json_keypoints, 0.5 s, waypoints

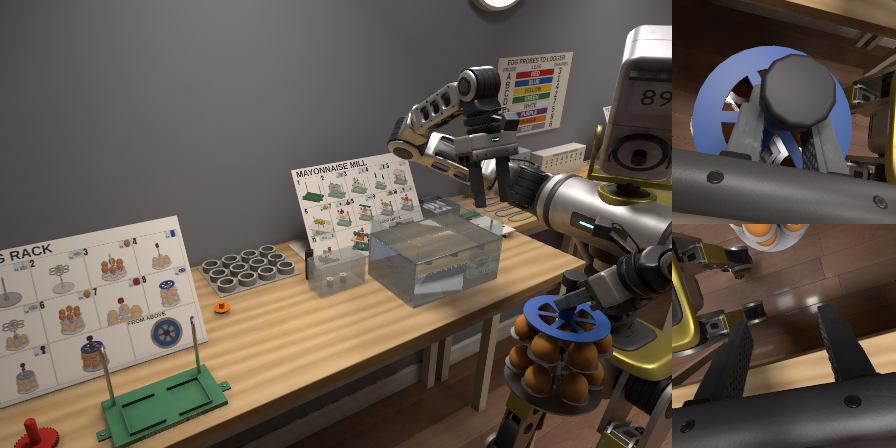R 305 -98 1273, 1 34 -94, 100 -4 0, 51. L 305 92 1156, 2 -71 -71, -100 -3 1, 25. Base. Camera 1010 511 1617, -47 -78 -41, -86 51 0
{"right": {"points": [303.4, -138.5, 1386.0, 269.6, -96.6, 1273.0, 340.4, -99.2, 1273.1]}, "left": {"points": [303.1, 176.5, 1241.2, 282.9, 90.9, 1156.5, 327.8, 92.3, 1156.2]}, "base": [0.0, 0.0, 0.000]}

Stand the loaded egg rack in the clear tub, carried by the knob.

{"right": {"points": [302.0, -139.2, 1386.3, 268.4, -97.3, 1273.4, 339.2, -99.9, 1273.6]}, "left": {"points": [301.9, 177.3, 1244.4, 294.3, 91.5, 1160.1, 314.3, 92.2, 1160.1]}, "base": [-10.7, 1.8, -0.281]}
